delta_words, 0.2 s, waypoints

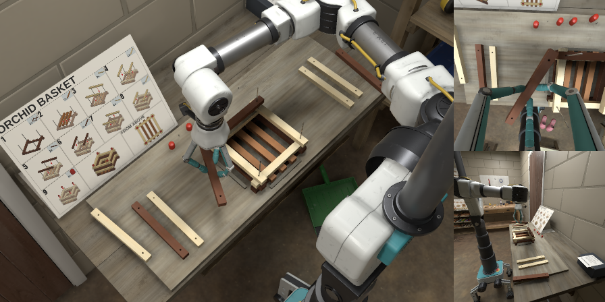R -49 1121 640, -1 100 0, 96 1 29, 26, tips 0 -16 198, 17 11 199, -18 11 201. Base. Camera 1264, -1 85 52, 100 1 0

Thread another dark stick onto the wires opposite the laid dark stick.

R right 94 up 53 away 27 cw 35 tipright 1 close 15t500515495i493487496m506487497 B500501500
